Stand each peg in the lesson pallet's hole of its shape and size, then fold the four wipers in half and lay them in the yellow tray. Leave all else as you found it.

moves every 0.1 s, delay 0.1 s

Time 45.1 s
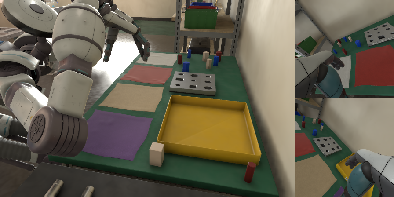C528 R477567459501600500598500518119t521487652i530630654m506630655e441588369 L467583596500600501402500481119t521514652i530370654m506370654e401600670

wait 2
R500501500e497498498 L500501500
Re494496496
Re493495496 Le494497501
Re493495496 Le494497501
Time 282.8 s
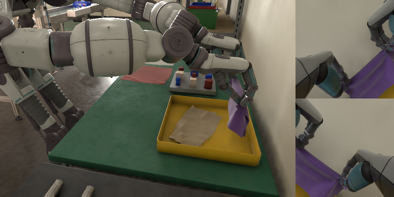C528 R565578396541590490590458492000t524554652i530571653m505561655e405537388 L576579445540591490416541535000t521453652i529442653m506441653e494538569

hold
hold
hold
hold
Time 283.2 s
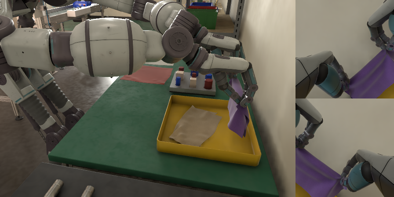C528 R565578396541590490590458492000t524554652i530571653m505561655e405537388 L576579444540591490416541535000t521453652i529442653m506441653e494539569

hold
hold
hold
hold
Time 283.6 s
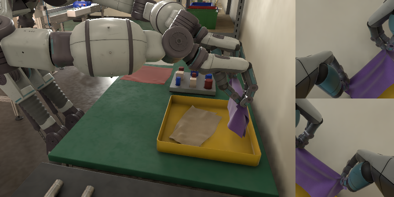C528 R565578396541590490590458492000t524554652i530571653m505561655e405537388 L576579444540591490416541535000t521453652i529442653m506441653e494539569

hold
hold
hold
R500502500 L500502500
R501504500 L501504500
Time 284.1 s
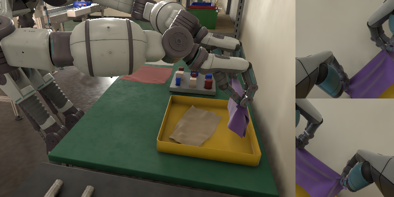C528 R565578396542590490590458492000t524554652i530571653m505561655e405537388 L576579444540591490416541535000t521453652i529442653m506441653e494539569

R501507500 L502507500
R501508500 L502508500500500499500
R501510500 L501510500
R501511500 L501511500
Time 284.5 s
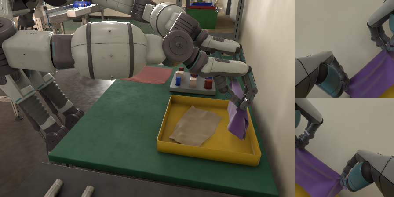C528 R566582396541590490590458492000t524554652i530571653m505561655e406538389 L577582444541591490416542535000t521453652i529442653m506441653e493540568

R499512500 L501512500
R497512500 L499512500
R496511500 L496511501
R495510501 L494509502
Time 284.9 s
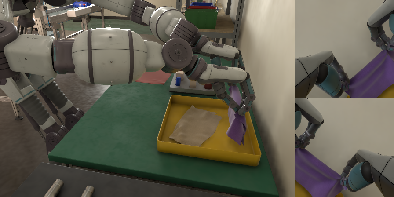C528 R565586396541590490590458492000t524554652i530571653m505561655e405541389 L576587444541591490416542535000t521453652i529442653m506441653e492543568

R494510501 L494509503e500504505
R494510501 L494510502e500504504
R495511501e497501499 L496511501e499505502
R497511501 L498512500e498506500
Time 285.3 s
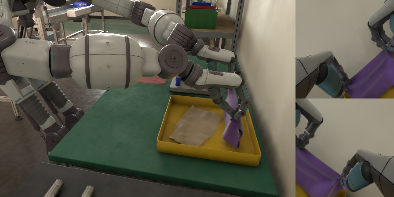C528 R562591397541590490590458492000t524554652i530571653m505561655e403542389 L574591445541591490416542535000t521453652i529442653m506441653e492545570

R496511501 L499512500e498505499
R494511502 L498512500500500499500e498506500
R494508501 L497509501e498505501
R494507501 L496508501e498505501
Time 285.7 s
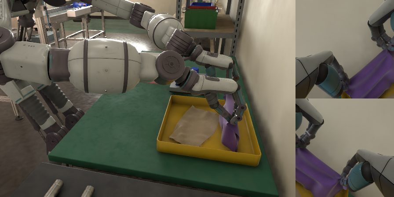C528 R560595397541590490590458492000t524554652i530571653m505561655e401544389 L573596445542590490417542535000t521453652i529442653m506441653e491548569

R495505501 L496506501e499504501
R496504501 L497506501e499504501
R498502501 Le500502501
L500500500
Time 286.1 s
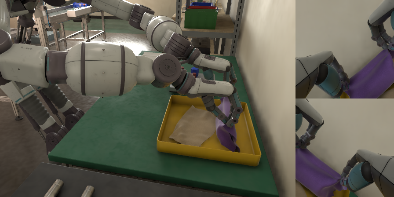C528 R559596398542590490590458492000t524554652i530571653m505561655e400544388 L572598446542590490417543535000t521453652i529442653m506441653e491549570

hold
hold
hold
hold
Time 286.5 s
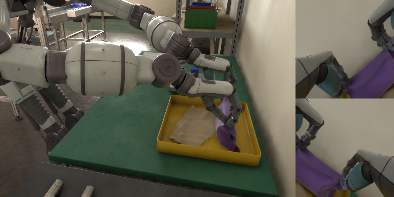C528 R559597398542590490590458492000t524554652i530571653m505561655e400545388 L572598446542590490417543535000t521453652i529442653m506441653e491549570

hold
hold
R497501500 L497501501
R493502501 L494502502
R489504502 L491504502
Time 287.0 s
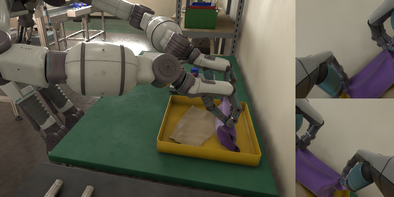C528 R558597398542590490590458492000t524554652i530571653m505561655e399545388 L571598446542590490417543535000t521453652i529442653m506441653e491550571

R487504502 L489504503
R484506503 L487506503500499500500
R483508504500500501500 L486508504e499505506
R483509504 L486510503e499505506
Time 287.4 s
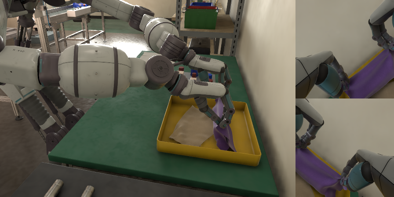C528 R552599399542590490590458492000t524554652i530571653m505561655e393546386 L566600447542590490416543534000t521453652i529442653m506441653e490552573

R484511503 L487510503500500501500e499505506
R485513503 L487512503
R486513503 L489512503
R486513503 L490513503
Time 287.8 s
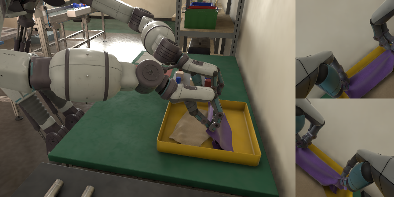C528 R546604401541591490590458492000t524554652i530571653m505561655e388548385 L560605448541591490416542534000t521453652i529442653m506441653e490555575

R487515503 L490514503
R488515503 L490514502
R488516503 L492514502
R489514502 L493514502
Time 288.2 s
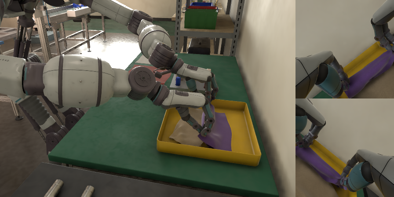C528 R540610402541591490590458492000t524554652i530571653m505561655e383550385 L556610449541591490416542534000t521453652i529442653m506441653e488559577

R491513502 L493513502e498504502
R493511502 L495510502
R495508501 L498506501
hold
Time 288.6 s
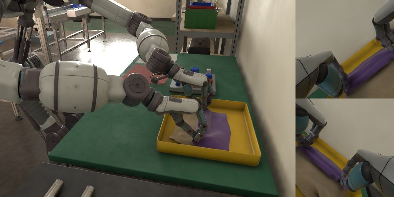C528 R537615403541591490590458492000t524554652i530571653m505561655e381552385 L554615450541591490416542534000t521453652i529442653m506441653e487561577

R499501500 L499501500
hold
hold
Rt502532483m502488492 Lt504468486
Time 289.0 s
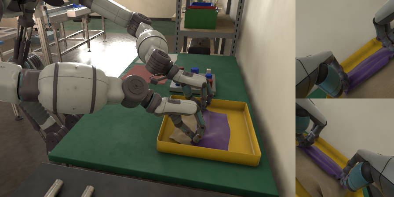C528 R536615403541591490590458492000t524554652i530571653m505561655e380553385 L553616450541591490416542534000t521453652i529442653m506441653e487561577

Rt501521490i499489496m501496496 Lt503478492i500508496m501502497
Rt499497498i500502500m501511500 Lt501498499i500491501m500487500
Rt497481501i500511502m500522502 Lt500514502i501477501m500483500
Rt497477501i500513501m501520500 Lt500518502i500479501m500478501
Rm500514500 Lt500515502i500482500
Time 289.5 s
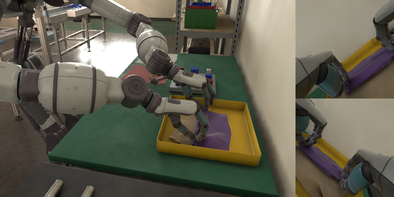C528 R536615403541591490591458492019t522540652i530579654m506579655e380553385 L554616450541591490416542534017t522462653i530424655m506425653e487561577

Rt500492501i500504500m500504499 Li500493500m500492501
Lt500501500
hold
Rt500501500
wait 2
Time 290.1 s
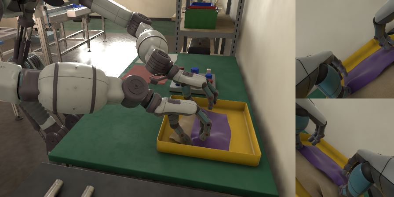C528 R536615403541591490591458492030t521533653i530583654m506583654e380553385 L553616450541591490416542534031t521468653i530417655m506417654e487561577

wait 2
R500497500 L500496500
R500492500 L499492500
R500487500 L498486500
R500484500 L497483500
R499479501500499502500 L496478501500500502500e506488503
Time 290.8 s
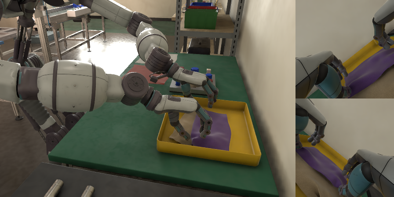C528 R536611403541591490590458492030t521533653i530583654m506583654e380550384 L553612450541591490416542534031t521468653i530417655m506417654e488560578

R498475501501499504500 L494474501501500504500e508485503
R498470500502500507500 L492470502502500507500e508482502
R497471500502500510500 L490470503503500510500e508482501
R496468502503500511500 L488469503503500512500e508480500
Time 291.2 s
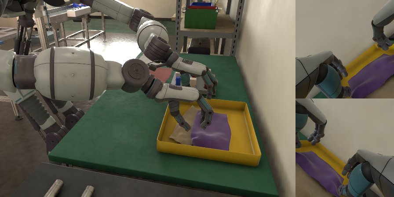C528 R535601403535593492593465492030t521533653i530583654m506583654e382541382 L550601451535593491413536535031t521468653i530417655m506417654e491553579

R492472503503500512500 L485473503503500512500e507483500
R489473502503500512500 L483476504503500511500e505485500
R487476502503500511500 L482479504503500510500e504488500
R487481503502500509500 L484483504502500509500e503490500
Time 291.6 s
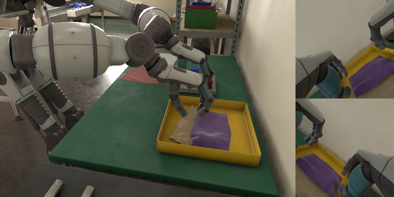C528 R531590404519598495598481491030t521533653i530583654m506583654e383532380 L543590452520598495409520536031t521468653i530417655m506417654e493547580

R489487504502500508500 L486488504502500508500
R492490502501500506500 L490490502502500506500
R495493501501500504500 L493493501502500504500
R497496500 L496496500501500503500
